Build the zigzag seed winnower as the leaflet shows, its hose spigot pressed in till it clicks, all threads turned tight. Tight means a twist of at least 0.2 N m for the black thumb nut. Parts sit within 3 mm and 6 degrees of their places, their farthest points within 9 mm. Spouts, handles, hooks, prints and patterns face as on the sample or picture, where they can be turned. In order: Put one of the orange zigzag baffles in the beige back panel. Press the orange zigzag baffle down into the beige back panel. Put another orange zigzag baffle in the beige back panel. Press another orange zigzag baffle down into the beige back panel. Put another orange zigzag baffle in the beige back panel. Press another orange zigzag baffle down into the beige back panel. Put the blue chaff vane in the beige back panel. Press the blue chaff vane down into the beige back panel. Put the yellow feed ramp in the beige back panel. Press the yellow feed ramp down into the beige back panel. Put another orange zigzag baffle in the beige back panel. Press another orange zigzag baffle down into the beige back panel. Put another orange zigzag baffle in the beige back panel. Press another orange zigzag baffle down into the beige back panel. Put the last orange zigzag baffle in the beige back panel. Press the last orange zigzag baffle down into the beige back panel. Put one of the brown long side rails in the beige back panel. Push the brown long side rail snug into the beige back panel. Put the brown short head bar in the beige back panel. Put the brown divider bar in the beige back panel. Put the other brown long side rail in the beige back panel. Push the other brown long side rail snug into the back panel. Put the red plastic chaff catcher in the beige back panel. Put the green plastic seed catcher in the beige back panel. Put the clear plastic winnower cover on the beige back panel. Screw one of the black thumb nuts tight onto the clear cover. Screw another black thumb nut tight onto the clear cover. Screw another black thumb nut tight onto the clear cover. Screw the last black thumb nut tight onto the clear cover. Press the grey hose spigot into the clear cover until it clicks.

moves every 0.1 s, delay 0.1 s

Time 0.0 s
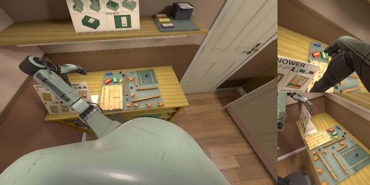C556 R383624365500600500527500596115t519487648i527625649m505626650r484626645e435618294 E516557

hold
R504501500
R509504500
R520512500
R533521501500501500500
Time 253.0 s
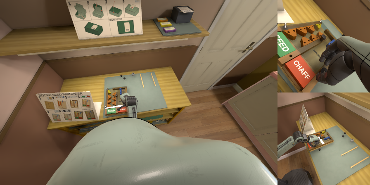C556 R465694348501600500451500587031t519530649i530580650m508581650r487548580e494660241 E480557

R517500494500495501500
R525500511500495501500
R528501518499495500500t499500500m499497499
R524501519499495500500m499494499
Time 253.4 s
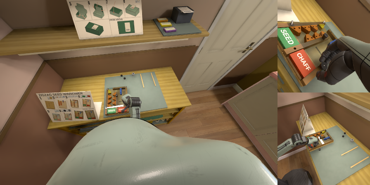C556 R473694349499600500444499583032t520532648i531584650m508582650r487548580e494660244 E480557

R507500518500495499500m500498500
R488499512500495499500
R472499494500495500500
R467500477500495500500
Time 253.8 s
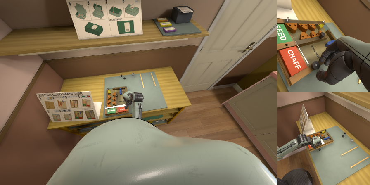C556 R470694353500600500438500578031t516530649i530580650m508580650r487548580e493660249 E480557

R483500471500495500500t503501500
R503500478500495501500t505505500
R517500498500495501500t501501500
R523501515500495500500
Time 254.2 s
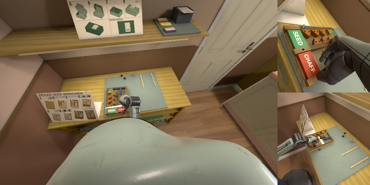C556 R468694345499600500431499573031t520532649i530580650m509583651r487548580e494660244 E480557

R525501524500495500500m499498499
R520501524499495500500m499495498
R504499520500495499500
R486499510500495499500
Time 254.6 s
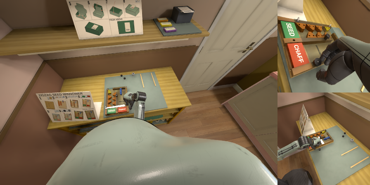C556 R475694354499600500426500567030t519532649i530581650m508580649r487548580e494659255 E480557

R473500488500495500500
R472500470500494500500m500500501
R489500468500494500500
R507500481500495500500t504505499
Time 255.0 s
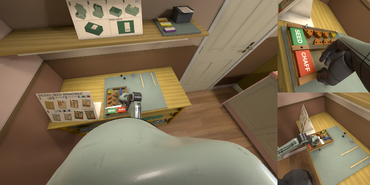C556 R466694346500600500420500560031t519530649i530580650m508580650r487548580e494660249 E480557

R513500505500495501500t501501500
R510500522500495501500
R506500519
Rm500500499
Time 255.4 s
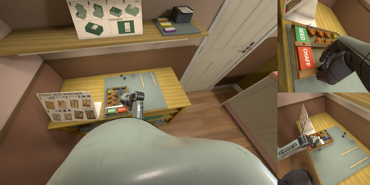C556 R470694350499600500416499555030t520531649i530580650m508581650r487548580e494659254 E480557

hold
hold
R500500500
hold
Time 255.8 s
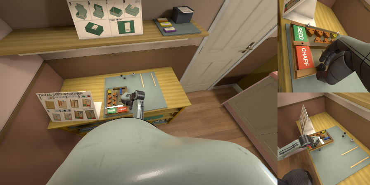C556 R470694350499600500417499555030t520531649i530580650m508581649r487548580e494659255 E480557

R500501502
R500501501
hold
hold
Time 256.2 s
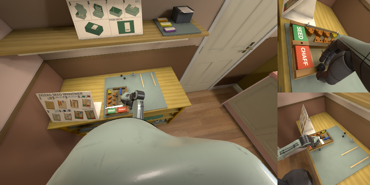C556 R470695350500600500417499555030t520531649i530580650m508581649r487548580e494659255 E480557

hold
R512500508
R519500516
R505500516
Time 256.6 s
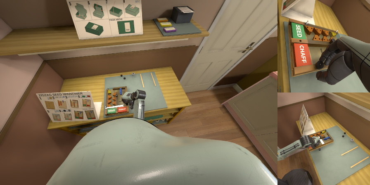C556 R475695354499600500417499555030t520531649i530581650m508581649r487548580e495659259 E480557

R486500507
R475499486
R475500467
R490500467
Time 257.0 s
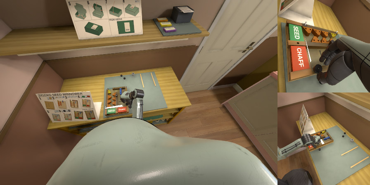C556 R467695349500600500417500555035t515527649i530580650m508581649r487548580e494659253 E480557

R507500479t505506499
R517500500
R518501519t500501500
R518501528t499499500
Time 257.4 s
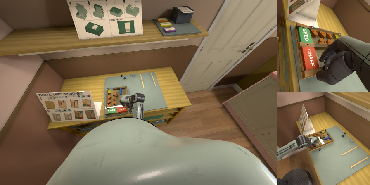C556 R471695348499600501416499555031t520532648i530580650m509585650r487548580e494660253 E480557

R515500526m499495499
R502500519
R486500509
R475499487m500501500
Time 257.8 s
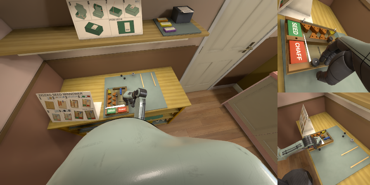C556 R472695356499600500416499555030t519531648i530580650m508580649r487548580e494659260 E480557

R475499468
R491500467
R507500478t505506500
R516500500t502502500
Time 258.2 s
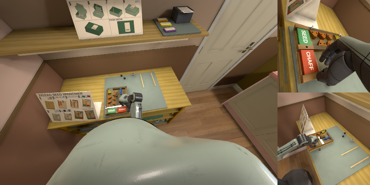C556 R468695345500600501417499555031t519531649i530580650m508581649r487548580e494660249 E480557

R518501519t501501500
R519501528m500497500
R516501527
R502500520
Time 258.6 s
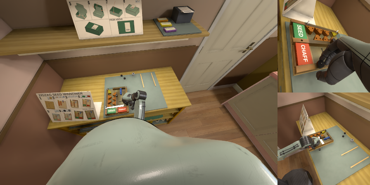C556 R475695353499600500416499555031t520532649i531583650m508581650r487548580e495659258 E480557

R485499509
R475499487
R475500468
R490500467t502501500
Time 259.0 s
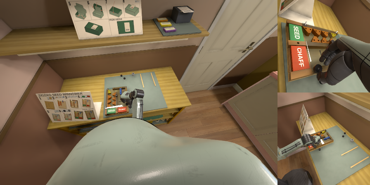C556 R467695349500600500417500555034t515527649i530580650m508580650r487548580e494659253 E480557

R507500478t505506500
R516500500t501502500
R518501519
R519501528t500499500m499498499
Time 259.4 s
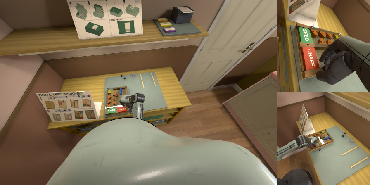C556 R471695348499600501416499555031t520532649i530580650m509585651r487548580e494660253 E480557

R516501527
R502499520
R486499508
R475499487
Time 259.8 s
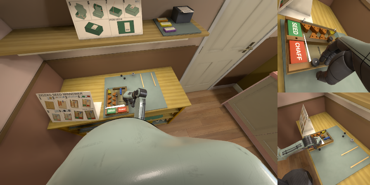C556 R472695356499600500416499555030t520531649i530580650m508581650r487548580e494659260 E480557

R475500468
R490500468
R507500478t506506499
R517500500t501502500
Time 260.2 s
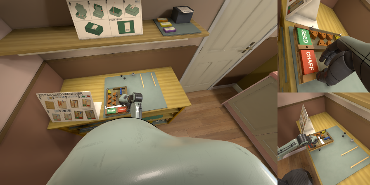C556 R468695345500600501416499555031t520531649i530580650m508581650r487548580e494660249 E480557

R518501519
R518501528
R516500527m500494499
R502499520m500499500
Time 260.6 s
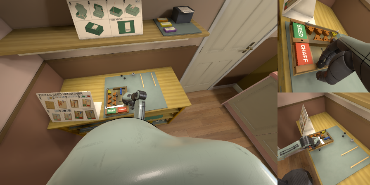C556 R475695353499600500416499555031t520532649i531582650m508581650r487548580e495659258 E480557

R486499509i500498500
R475499487
R475500468
R490500467
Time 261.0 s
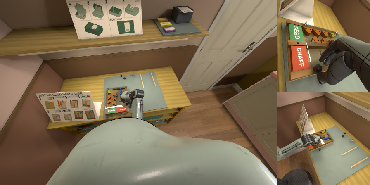C556 R467695349500600500416500555035t513526649i531580650m508580650r487548580e494659253 E480557

R506500478t507506499
R512500503
R509501522t500501500
R505501520t499500500
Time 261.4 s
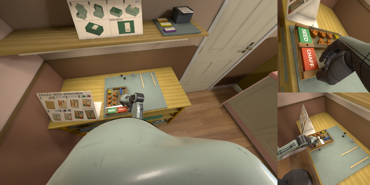C556 R470695349499600501416499555029t520532648i531580650m508581650r487548580e494660253 E480557

R502500508
hold
hold
hold
